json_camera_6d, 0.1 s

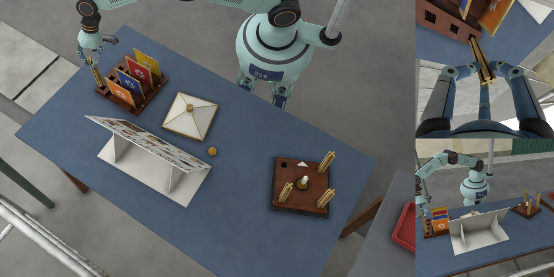R -452 -298 1496, -18 66 73, -52 57 -64, 18, tips 0 -17 147, 15 8 148, -15 8 148. Base. Camera 1404, 0 -45 -89
{"arm": {"position": [-0.452, -0.298, 1.496], "rotation": [0.835, 0.496, -0.238, -0.520, 0.569, -0.637], "gripper": 0.018, "thumb": [0.000, -0.017, 0.147], "index": [0.015, 0.008, 0.148], "middle": [-0.015, 0.008, 0.148]}, "base": [0.000, 0.000, 0.000]}

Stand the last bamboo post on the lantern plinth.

{"arm": {"position": [-0.451, -0.323, 1.444], "rotation": [0.842, 0.486, -0.233, -0.510, 0.575, -0.640], "gripper": 0.004, "thumb": [0.000, -0.012, 0.145], "index": [-0.002, 0.004, 0.140], "middle": [0.002, 0.003, 0.140]}, "base": [0.000, 0.000, 0.000]}
